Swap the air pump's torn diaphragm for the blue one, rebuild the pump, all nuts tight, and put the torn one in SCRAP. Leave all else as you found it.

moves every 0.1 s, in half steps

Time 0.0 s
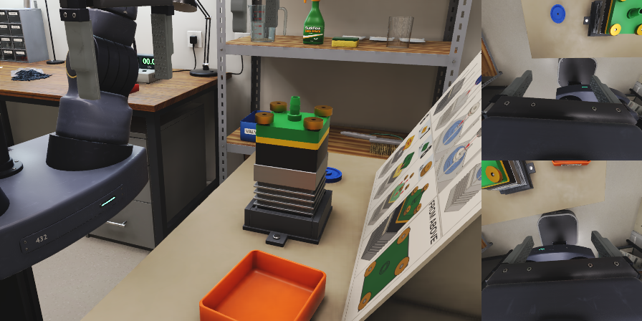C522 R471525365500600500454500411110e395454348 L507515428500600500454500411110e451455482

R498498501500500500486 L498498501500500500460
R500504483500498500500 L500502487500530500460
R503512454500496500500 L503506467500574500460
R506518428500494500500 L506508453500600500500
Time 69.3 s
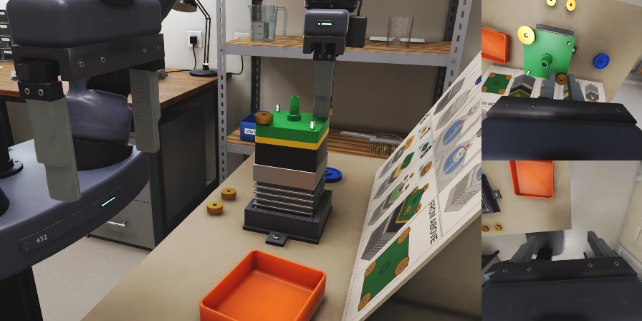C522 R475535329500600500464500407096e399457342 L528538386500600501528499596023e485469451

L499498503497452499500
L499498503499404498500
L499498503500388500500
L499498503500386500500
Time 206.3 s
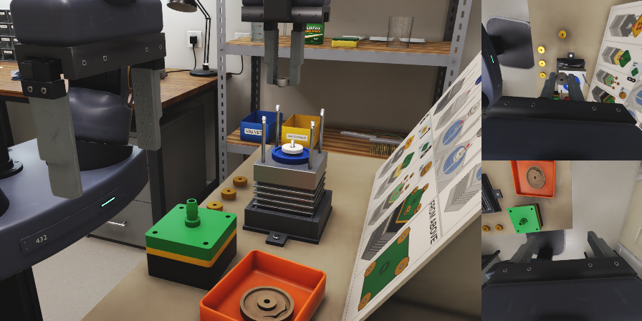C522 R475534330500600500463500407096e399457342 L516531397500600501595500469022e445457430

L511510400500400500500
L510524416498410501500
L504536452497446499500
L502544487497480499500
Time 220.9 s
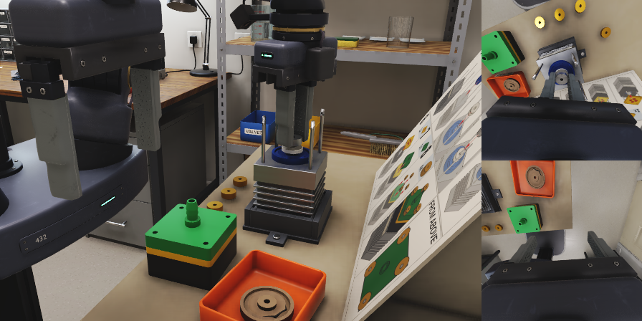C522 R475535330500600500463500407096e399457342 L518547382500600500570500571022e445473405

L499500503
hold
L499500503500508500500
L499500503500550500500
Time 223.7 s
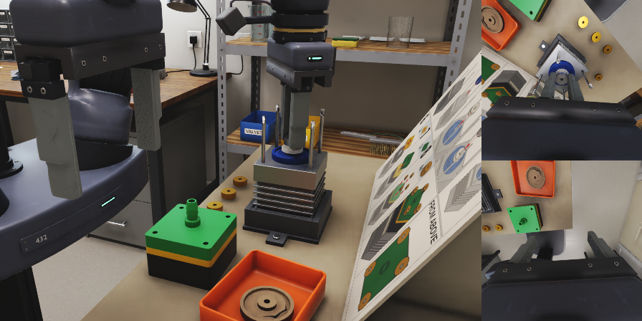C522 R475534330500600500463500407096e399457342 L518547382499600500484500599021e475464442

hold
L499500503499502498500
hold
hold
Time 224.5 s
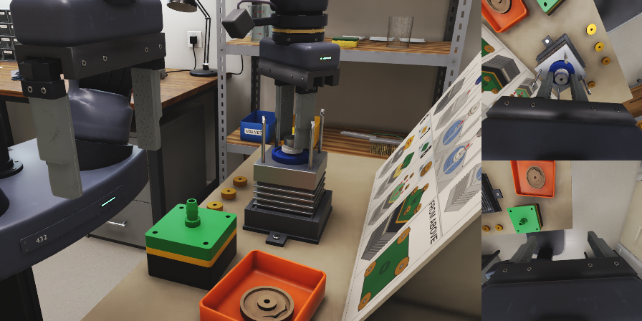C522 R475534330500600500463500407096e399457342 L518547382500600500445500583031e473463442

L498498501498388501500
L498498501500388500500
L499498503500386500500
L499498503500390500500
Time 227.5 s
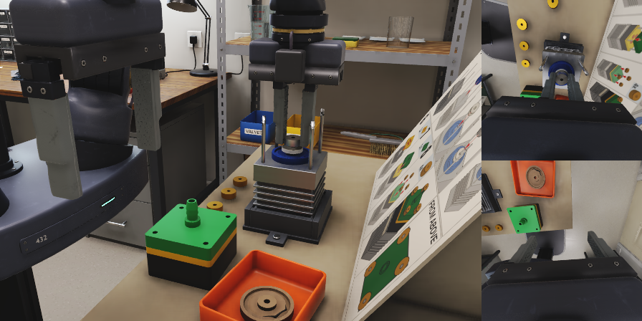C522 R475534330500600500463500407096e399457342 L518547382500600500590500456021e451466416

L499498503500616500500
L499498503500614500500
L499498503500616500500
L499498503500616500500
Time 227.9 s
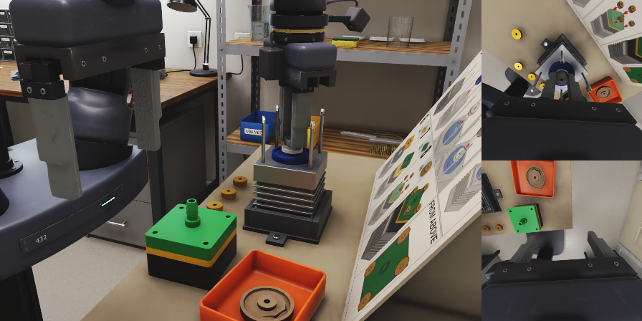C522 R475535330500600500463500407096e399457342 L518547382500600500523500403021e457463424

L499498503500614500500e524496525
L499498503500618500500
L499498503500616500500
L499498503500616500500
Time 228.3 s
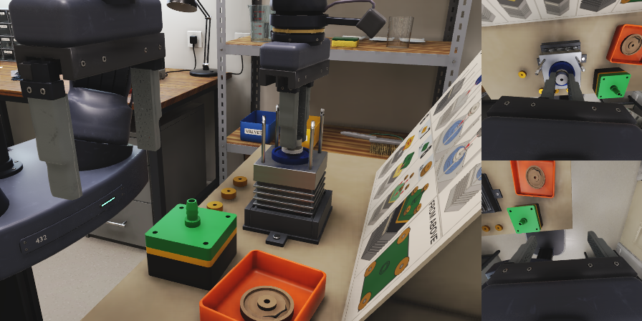C522 R475535330500600500463500407096e399457342 L518547382500600500440500420021e462462430

L499498503500614500500
L499498503500614500500
L499498503500614500500e519502518
L499498503500614500500
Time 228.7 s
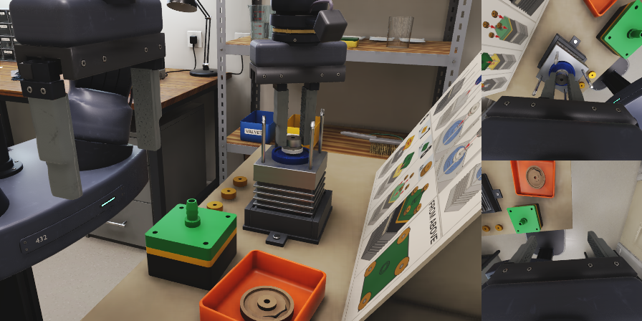C522 R475534330500600500463500407096e399457342 L518547382500600500400500495021e467462435

L499498503500616500500
L499498503500614500500
L499498503500612500500
L499498503500614500500
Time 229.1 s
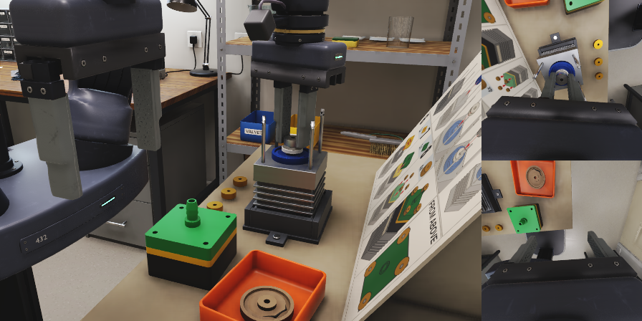C522 R475535330500600500463500407096e399457342 L518547382500600500432500573021e472463440

L499498503500616500500e518506515
L499498503499608498510
L499498503499568498500
L499498503500524500500
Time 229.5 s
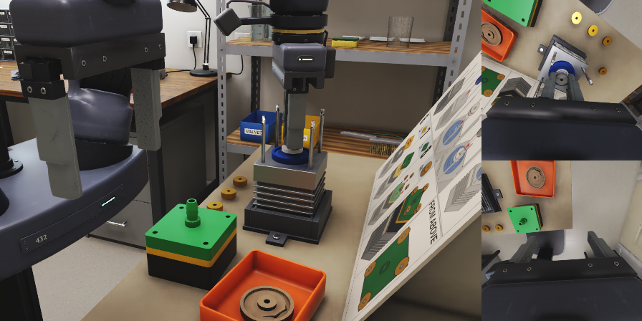C522 R475534330500600500463500407096e399457342 L518547382500600500495500600021e475464443

hold
hold
hold
L498500501500492500500
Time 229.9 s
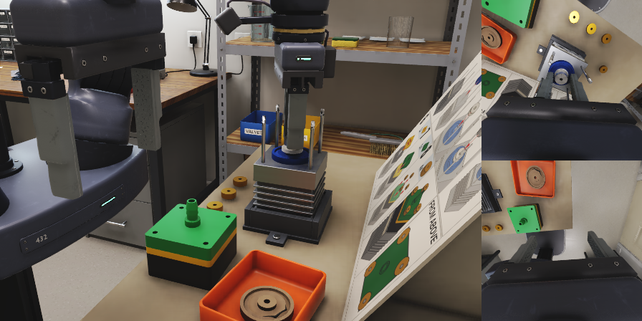C522 R475534330500600500463500407096e399457342 L518547382500600500499500600031e476464443

L498500501500452500500
L498500501500410500500
L498498501500394500500
L498498501500388500500
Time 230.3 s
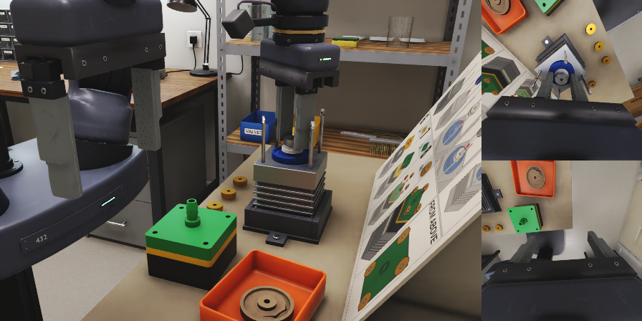C522 R475535330500600500463500407096e399457342 L518547382500600500447500585031e473463441

L498498501500388500500e477494477
L499498503500390500500
L499498503500390500500
L499500503500388500500
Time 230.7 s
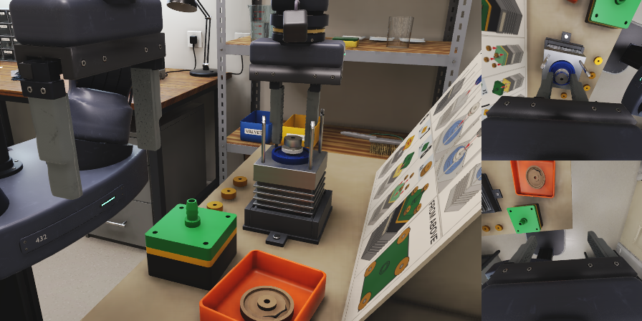C522 R475534330500600500463500407096e399457342 L518547382500600500401500516031e468462437

L498500501500388500500
L498498501500390500500e475500473
L498498501500388500500
L498498501500390500500
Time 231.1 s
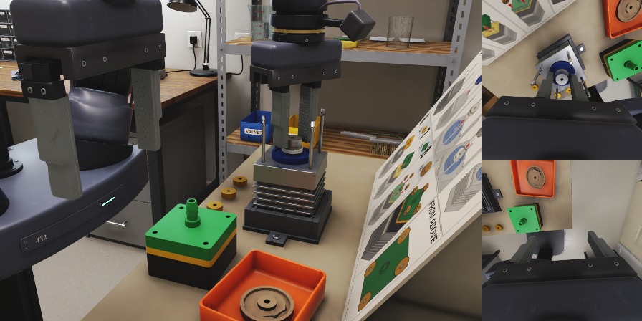C522 R475535330500600500463500407096e399457342 L518547382500600500423500437031e463462431

L499500503500388500500
L499498503500390500500
L499498503500390500500e474506469
L499500503500390500500
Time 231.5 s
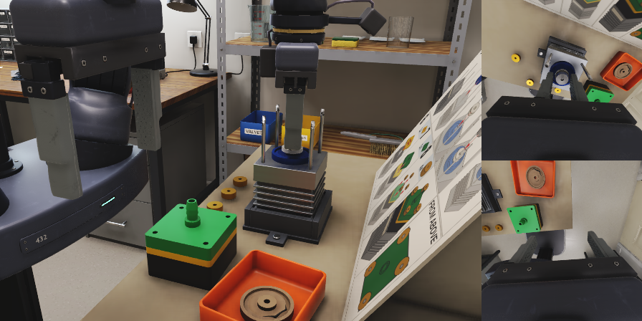C522 R475535330500600500463500407096e399457342 L518547382500600500496500400031e458462425

L498500501500388500500
L499498503500388500500
L499498503500388500500
L498498501500390500500e476516462
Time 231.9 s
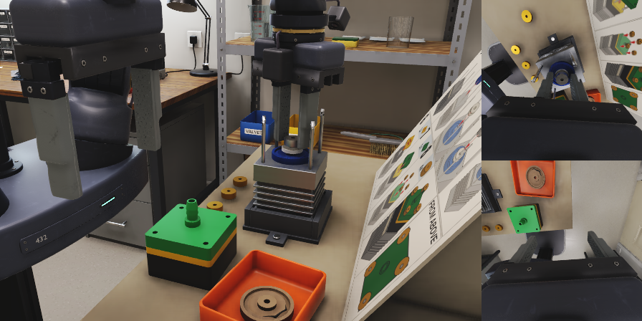C522 R475534330500600500463500407096e399457342 L518547382500600500565500424031e453465419

L498500501500392500500
L499500503499390498500
L499498503500388500500
L499498503500392500500
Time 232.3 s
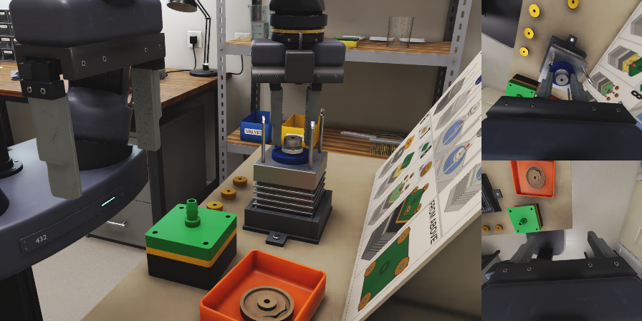C522 R475535330500600500463500407096e399457342 L518547382500600500600500498031e448468411

L501500502500388500500e482528462
L499500503500398500469
L498498501500436500500
L498498501500480500500
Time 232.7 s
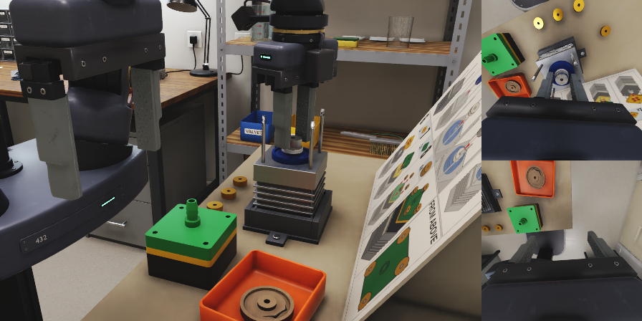C522 R475535330500600500463500407096e399457342 L518547382500600500571500570031e445473405

hold
hold
hold
L499500503500508500500
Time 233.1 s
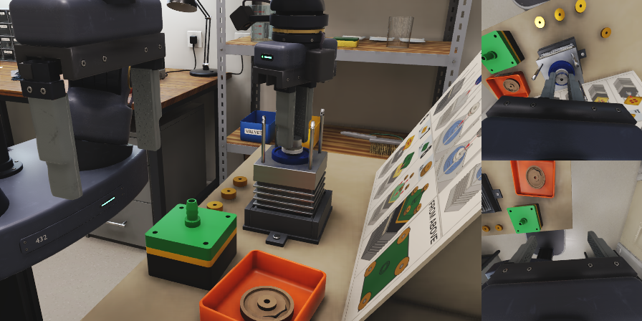C522 R475535330500600500463500407096e399457342 L518547382500600501570500571021e445473405

L499500503500548500500
L499500503500590500500
L499500503500608500500
L499500503500612500500e518480532
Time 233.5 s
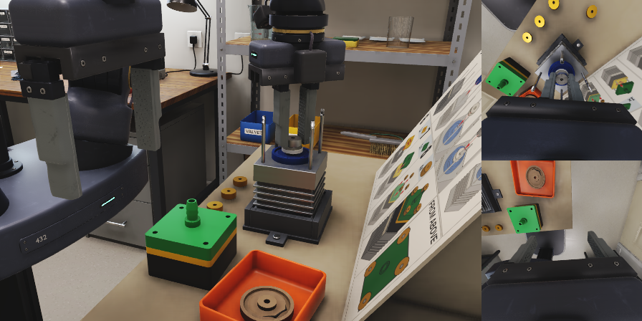C522 R475535330500600500463500407096e399457342 L518547382500600501597500523021e447469410

L499500503498612501500
L499500503498612501500
L499500503500610500500
L499500503500612500500e524488530
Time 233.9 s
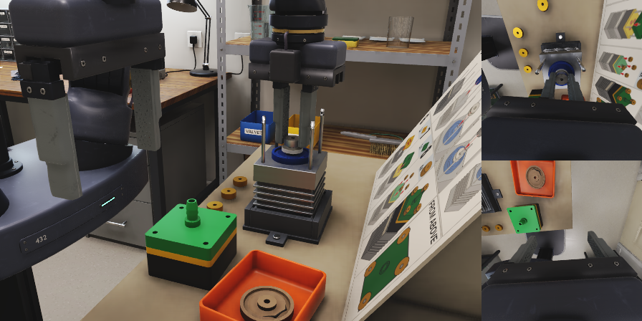C522 R475535330500600500463500407096e399457342 L518547382500600500581500442021e452465418

L499500503500614500500
L499500503500614500500
L499500503500610500500
L499500503500612500500
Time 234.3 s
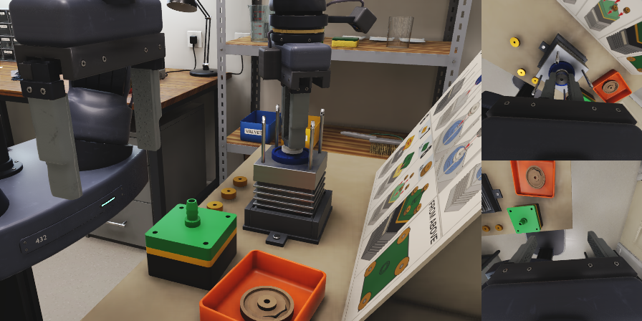C522 R475535330500600500463500407096e399457342 L518547382500600500519500402021e457463425

L499500503500610500500e523496523
L499500503500612500500
L499500503500610500500
L499500503500612500500
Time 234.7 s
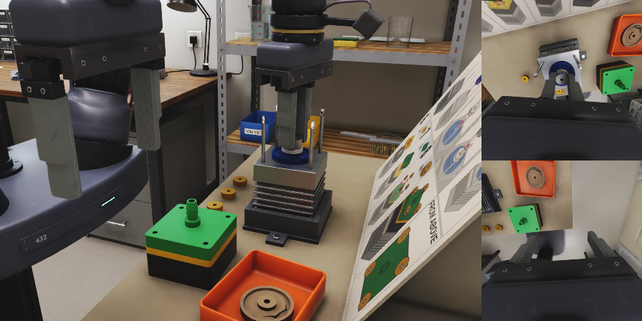C522 R475535330500600500463500407096e399457342 L518547382500600500431500428021e463462431

L499500503500612500500
L499500503500610500500
L499500503500610500500e518504515
L499500503500610500500
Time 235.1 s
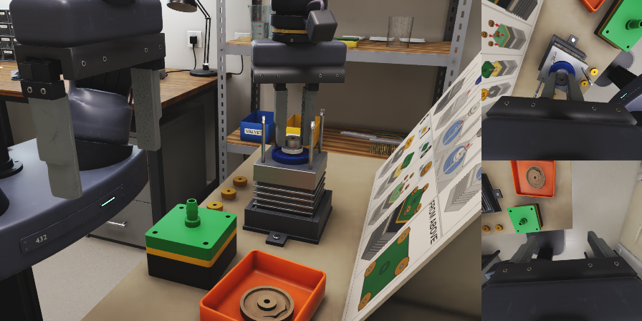C522 R475535330500600500463500407096e399457342 L518547382500600500400500506022e468462436

L499500503500610500500
L499500503500608500500
L499500503499598498500
L499500503499584498500
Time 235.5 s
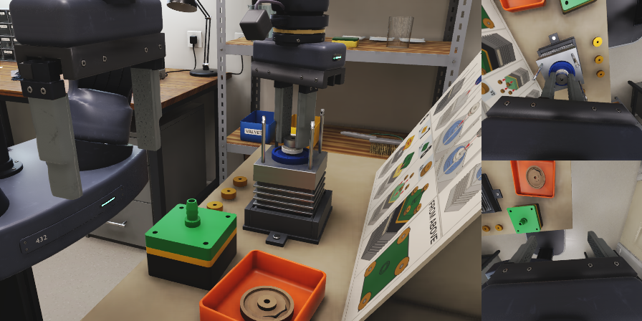C522 R475535330500600500463500407096e399457342 L518547382500600500435500576021e472463440

L499500503500566500500
L499500503500550500500
L499500503500528500500
hold
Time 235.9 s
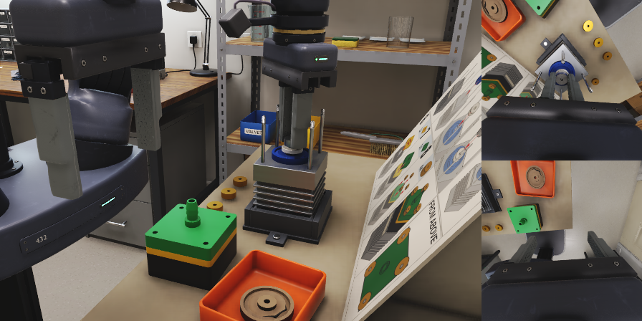C522 R475534330500600500463500407096e399457342 L518547382500600500466500594021e474464442

hold
L499500503500502500513
hold
hold
hold
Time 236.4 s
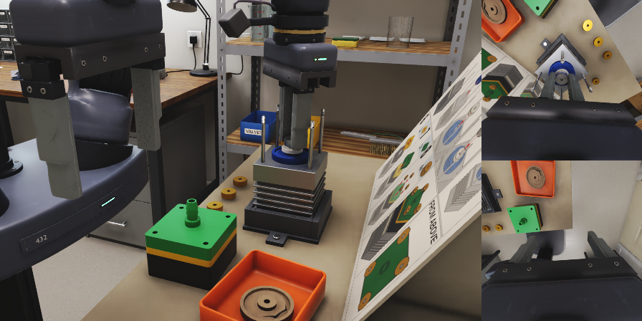C522 R475534330500600500463500407096e399457342 L518548382499600500466500594030e474464442

hold
hold
hold
hold
L498490501
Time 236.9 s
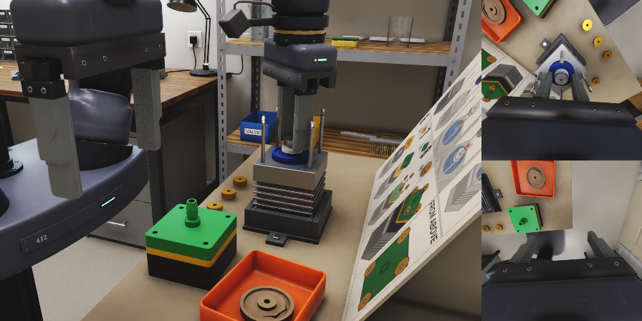C522 R475534330500600500463500407096e399457342 L518548382499600500467500594034e474464442

L498480501
L498470501
L498462501
L499450503
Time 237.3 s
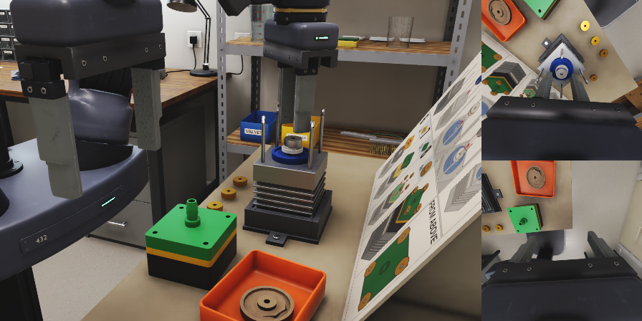C522 R475534330500600500463500407096e399457342 L518542382499600500467500594034e473463443

R500500506 L499440503500498500500
R514514531 L499426509500480500500
R528530560 L504420522500456500500
R540542586 L514444557500426500500e475482524
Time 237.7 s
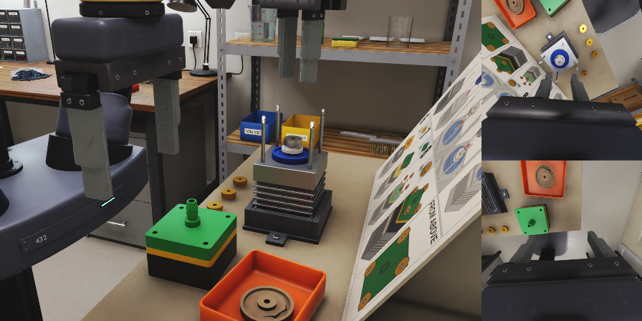C522 R479539338500600500463500407096e403457342 L519525385500600500446500584034e470461446

R546550598 L521480588500406500500
R541554589 L526502606500396500500
R530552564 L526512606500396500500
R514540533 L524516602500398500500
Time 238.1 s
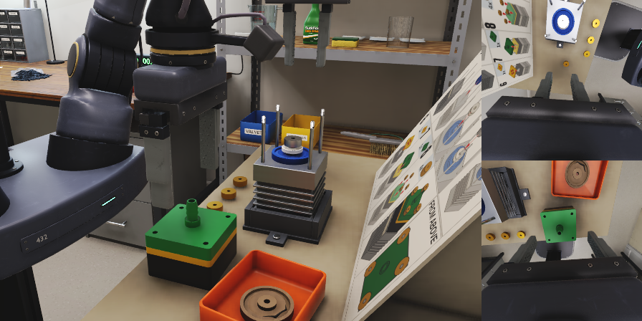C522 R487551355499600500463500407096e415459346 L525526408500600499402500521034e465457456

R503528509 L524518602501398502500
R498514501 L524520602501398502500
L524520602502398499500
L524522602502396499500
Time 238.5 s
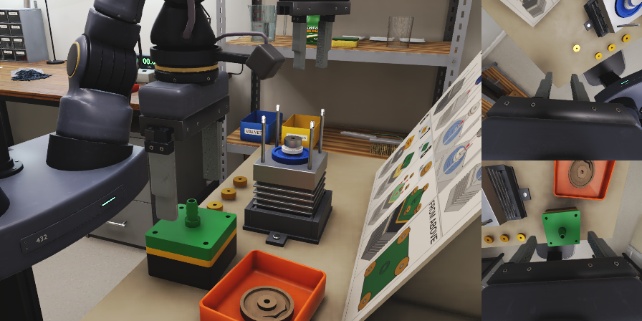C522 R487554356500600500463500407096e417460346 L531531430500600500416500446034e462455464

L523522598500398500500e495500510
L520518584500412500500
L516512567502432499500
L507506538502462499500
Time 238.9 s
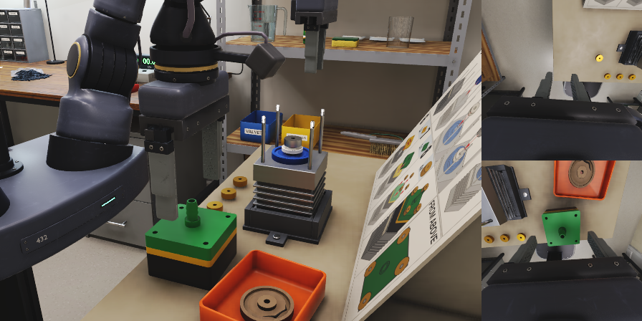C522 R487553356500600500463500407096e417460346 L535535447500600500461500408034e461456466

hold
R497498499 L498498501500500500500
hold
hold
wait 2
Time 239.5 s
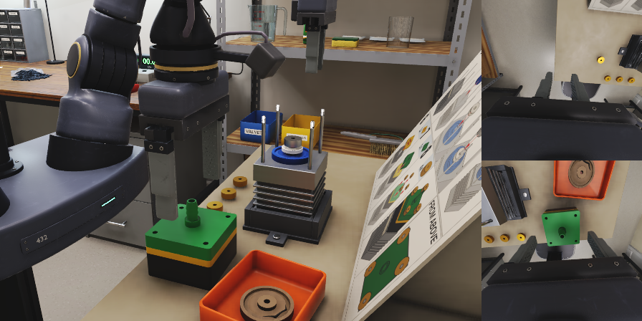C522 R487553355500600500463500407096e417460346 L535535448500600500463500407034e462456466

L497498499
hold
hold
L497498499
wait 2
R497516499
R497536499500498500500
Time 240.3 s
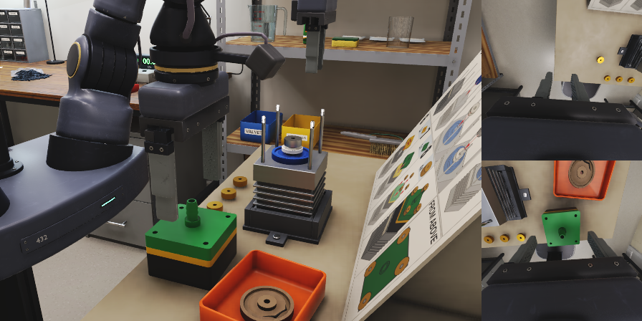C522 R487555355500600500463500407096e418461346 L535534447500600500463500407034e462456466

R497552499
R497560499
R497558499
R498550501
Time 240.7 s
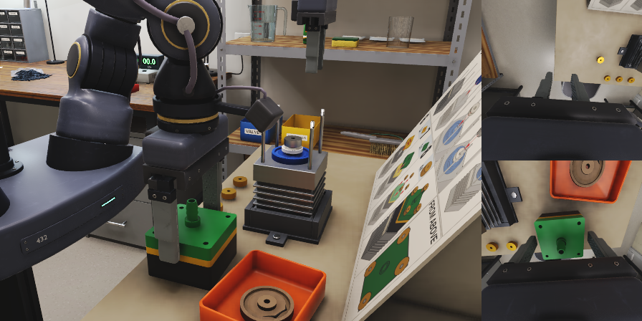C522 R487567355500600500464500407096e424464346 L535535447500600500463500407034e462456466

R498536501
R498522501499500498460
R498510501499500498460
R497502499500500500460
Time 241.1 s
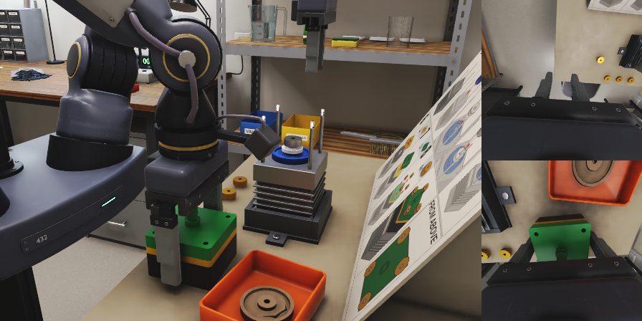C522 R487573355500600500464500407096e427465346 L535535447500600500463500407034e462456466

R497498499
hold
R498498501500500500460
R498498501500500500490
R498498501500500500490
R498498501500500500490
hold
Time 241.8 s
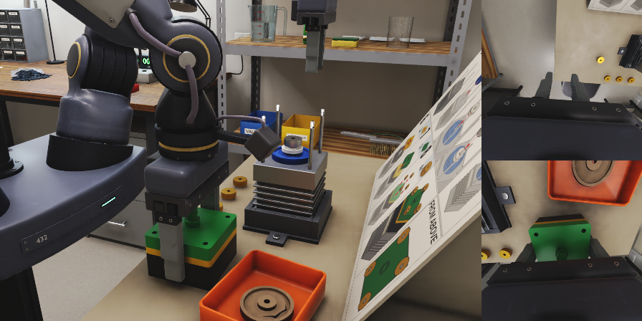C522 R487573355500600500464500407080e427465346 L535535447500600500463500407034e462456466

hold
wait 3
R498484501
R498466501
R500440500
